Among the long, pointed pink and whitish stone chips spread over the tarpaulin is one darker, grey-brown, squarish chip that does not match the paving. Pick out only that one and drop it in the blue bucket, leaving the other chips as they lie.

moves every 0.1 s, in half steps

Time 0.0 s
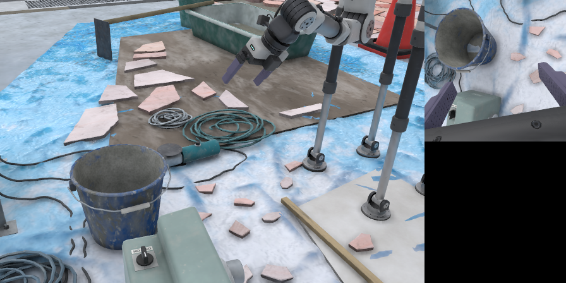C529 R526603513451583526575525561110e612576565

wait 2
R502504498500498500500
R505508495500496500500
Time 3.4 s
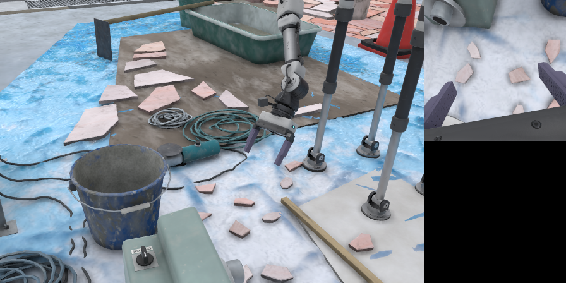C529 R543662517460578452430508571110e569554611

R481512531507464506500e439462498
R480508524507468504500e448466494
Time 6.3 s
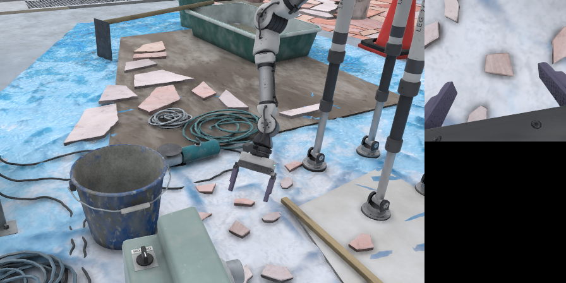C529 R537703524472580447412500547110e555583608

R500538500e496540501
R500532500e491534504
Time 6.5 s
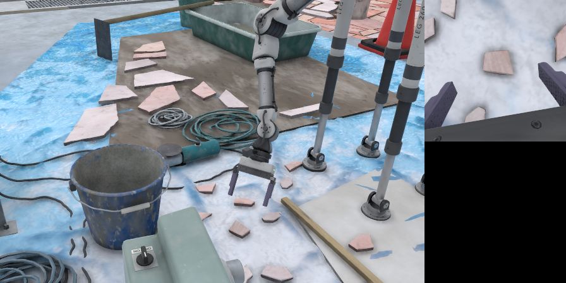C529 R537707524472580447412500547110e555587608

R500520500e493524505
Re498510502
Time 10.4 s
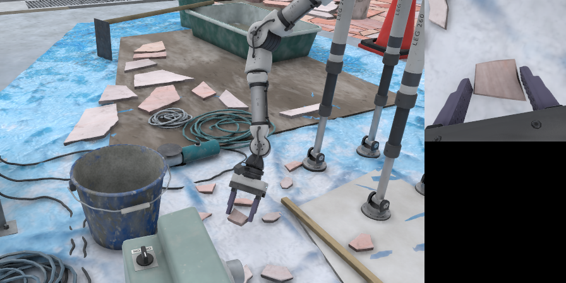C529 R529713513471580447412500548065e547591596

R460394505498512500500
R450396505498514502500e466430540
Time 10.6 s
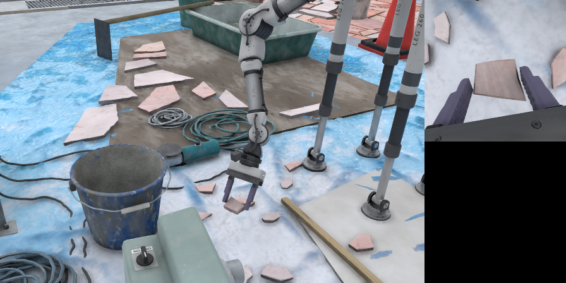C529 R527705514469579448414500551065e541582598

R441398507497516503500e490446553
R434404510497520503500e512464564
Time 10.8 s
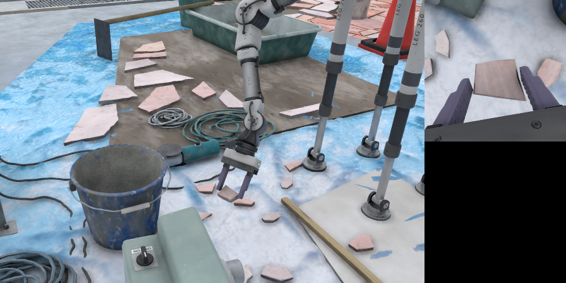C529 R520691515465579449417499556065e539576603

R428408508497520503500e528482566
R422412509495520503500e537494562
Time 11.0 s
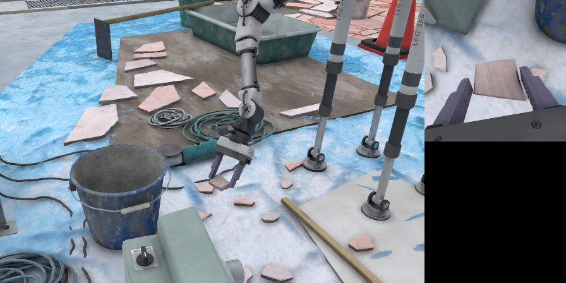C529 R513682516461578452422499562065e541574610

R415416512495520503500e534498549
R411424515497520503500e524498532
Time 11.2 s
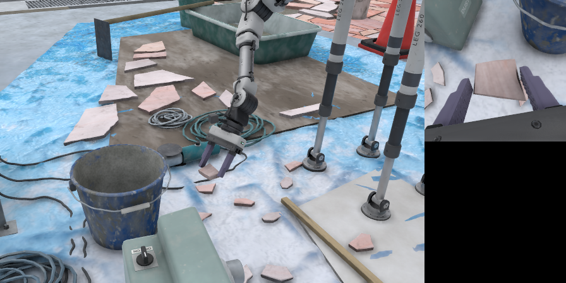C529 R504673517457577453426500568065e544573615

R407432514497520503500e514498520
R400440516497520503500e506500508
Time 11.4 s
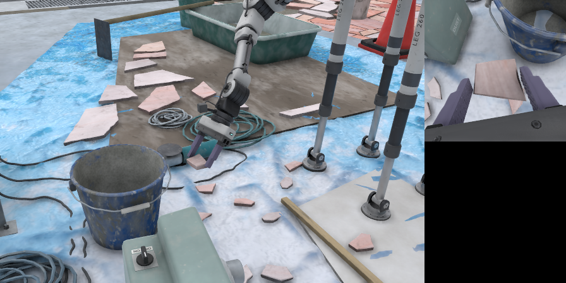C529 R495666518453577456431499573065e546573617

R394448515497518503500e506508499
R392464515497516503500e507522489
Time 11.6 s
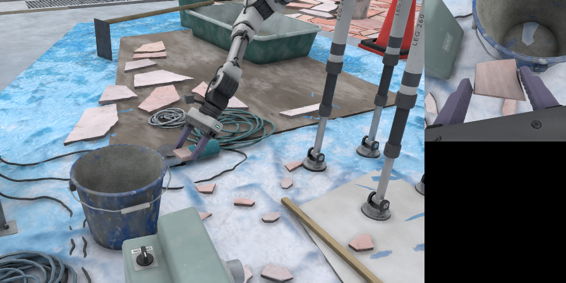C529 R485661520450576458436500577065e546573618

R394480515498514502500e507534479
R411494515498512502500e510542476
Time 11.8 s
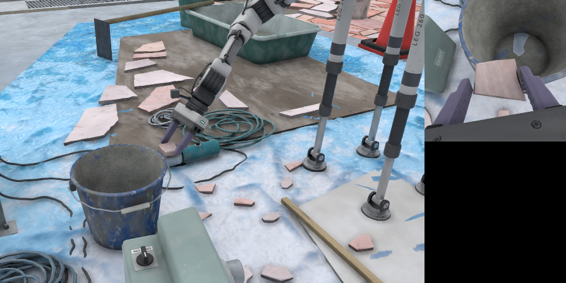C529 R474659521447575460440500580065e547576616

R430502511500508502500e510540474
R462506506
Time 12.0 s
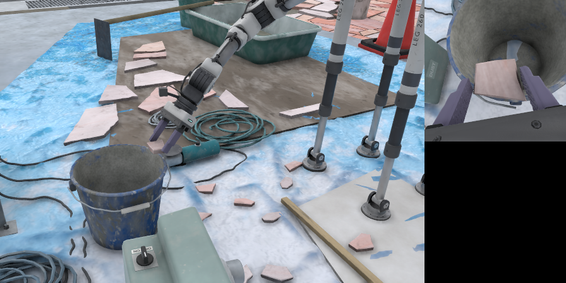C529 R466659523446575462443500582065e547579613

R485504501
hold
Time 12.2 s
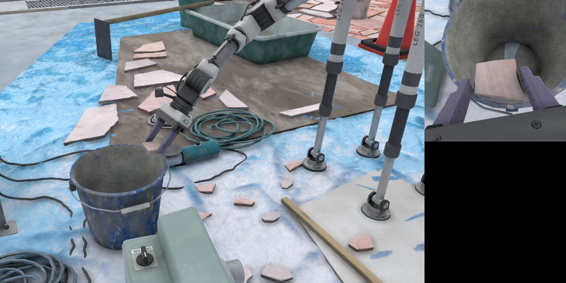C529 R464659523446575462443500582065e547580612

hold
R469508493e495516476
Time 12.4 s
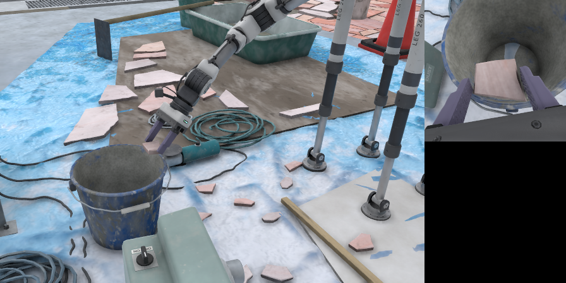C529 R464659523446575462443500582065e547580612

R436522485e477516448
R416544481
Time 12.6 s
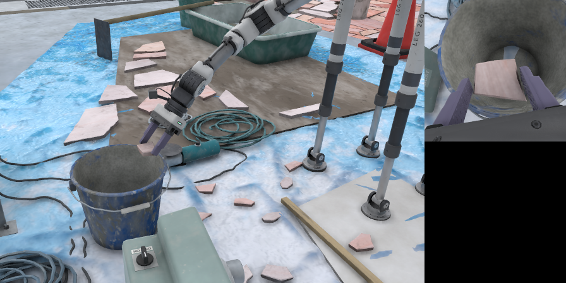C529 R458661521446575462443500582065e545582607

R412558480
R424574483
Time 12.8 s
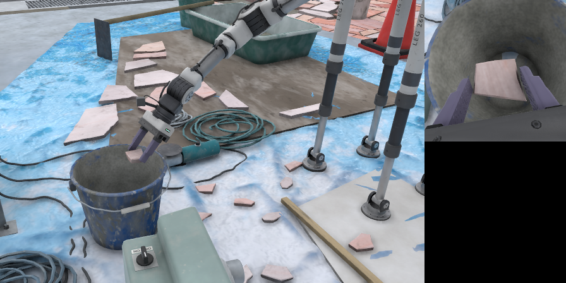C529 R450667519446575462443501582065e539581598

R440578484
R461562491500502502500
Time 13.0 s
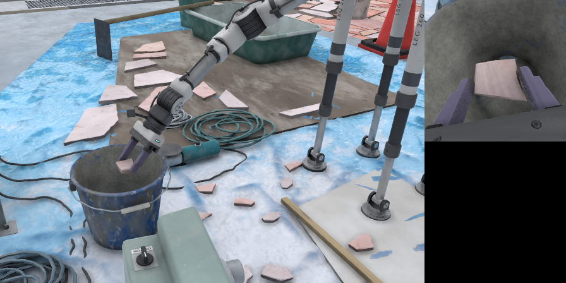C529 R444675517446575461442501582065e535580586

R474542496
R484534500502502500522e486494435
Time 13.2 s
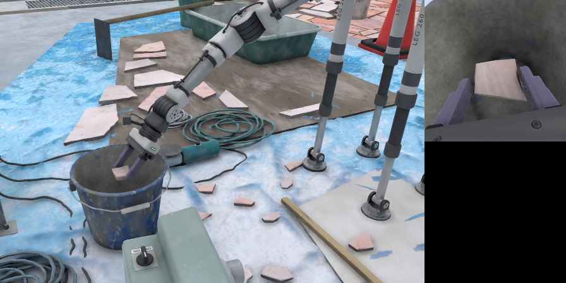C529 R441680517446575462443501582065e533580579

R484520500502500502500e488492446
hold
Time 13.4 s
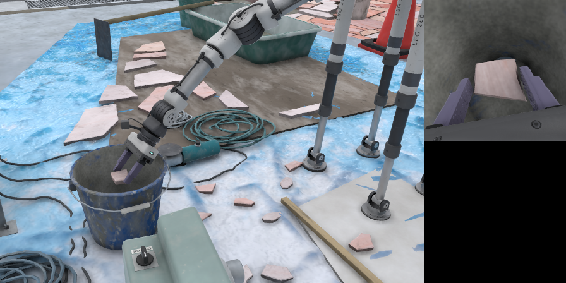C529 R440683516446575462443500582065e532580573

hold
R498500500
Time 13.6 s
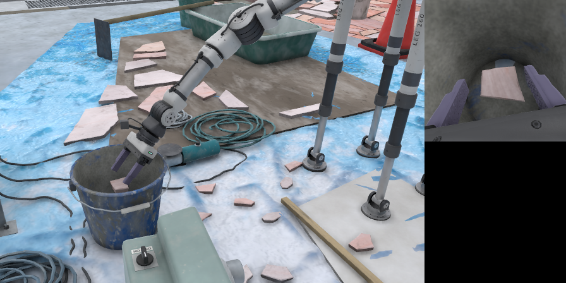C529 R439683516445574462443500582083e531579572

hold
hold
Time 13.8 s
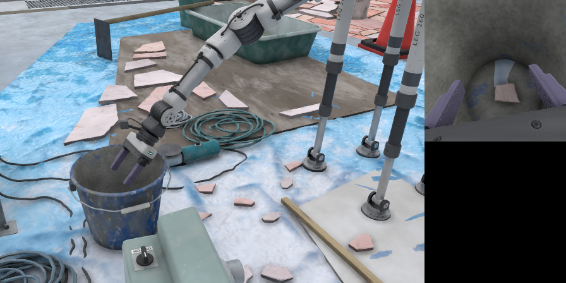C529 R439683516445574462443500582087e531579572

hold
hold
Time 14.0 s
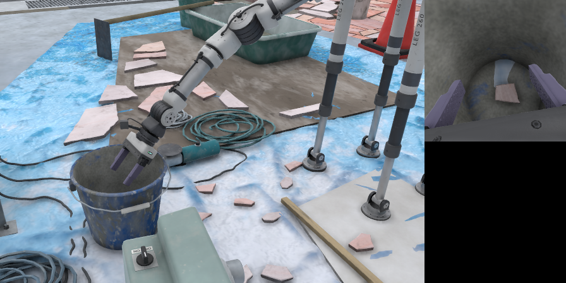C529 R439683516445574462443500582087e531579572

R506488501500500498500
R515478505e489474541
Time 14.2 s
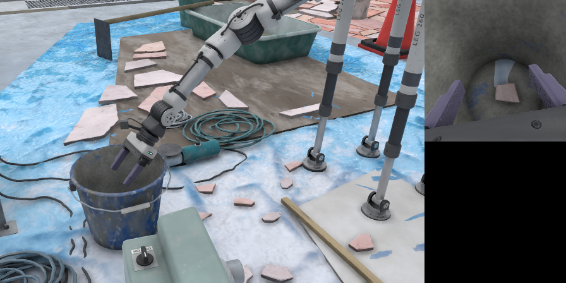C529 R439683516445575462443500582087e531578572

R516468510500500498500e498484561
R517468508e508496565
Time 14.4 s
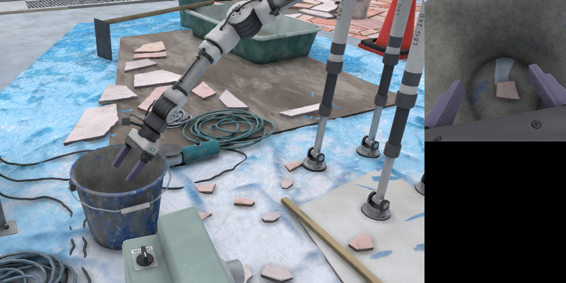C529 R440680517446575462443500582087e530576578

R518456512
R531434517e522490595
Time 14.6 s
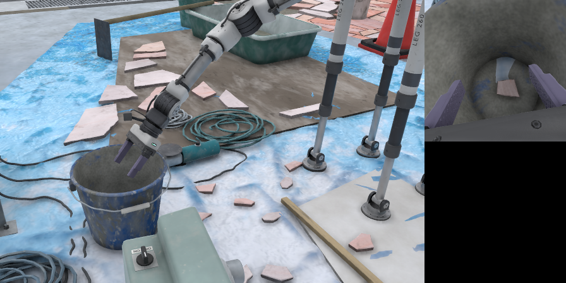C529 R443675518446575463443500582087e531576585

R541412528e542498614
R546404531e559514612
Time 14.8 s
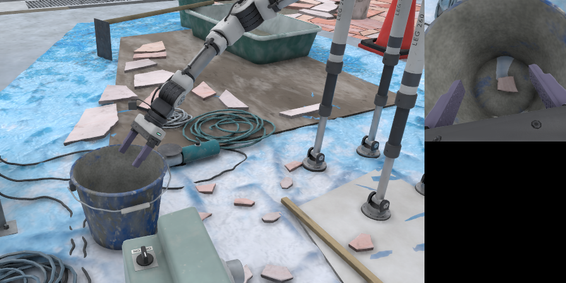C529 R446666521445575463444500583087e535576597

R546410531e561518592
R541424526e550508571
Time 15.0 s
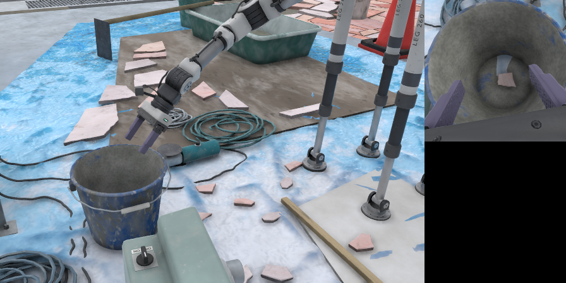C529 R451657525445575463444500583087e542578607

R532442520e536502549
R520474511e519504525
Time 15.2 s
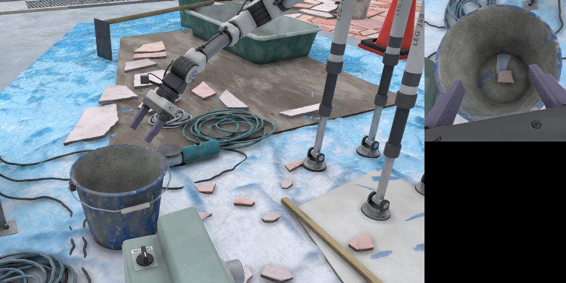C529 R455650527445575463443500583087e546578613

hold
R500502498
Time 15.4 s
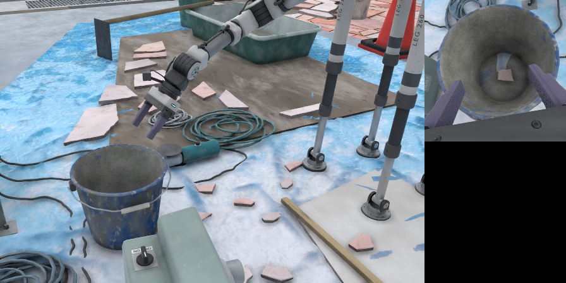C529 R455649528446575463443500582087e547578614

hold
hold
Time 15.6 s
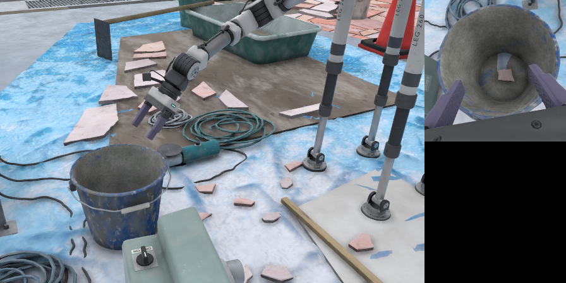C529 R455649528446575463443500582087e547578614

hold
R500500500
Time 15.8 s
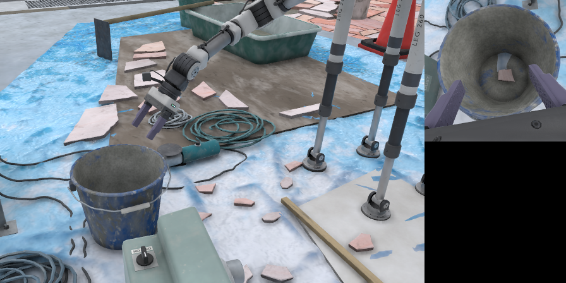C529 R455649528446575463443500582087e547578613

hold
hold
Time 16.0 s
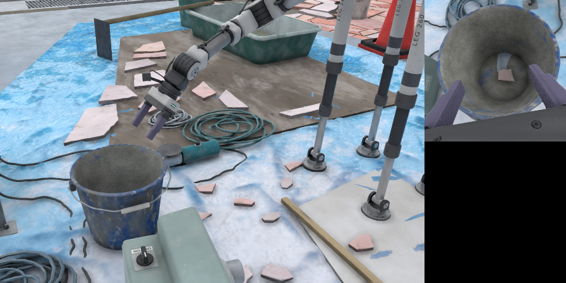C529 R455649528446575463443500582087e547578613

hold
hold
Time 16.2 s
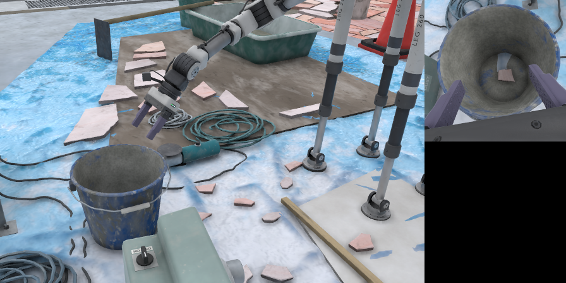C529 R455649528446575463443500582087e547578613

done
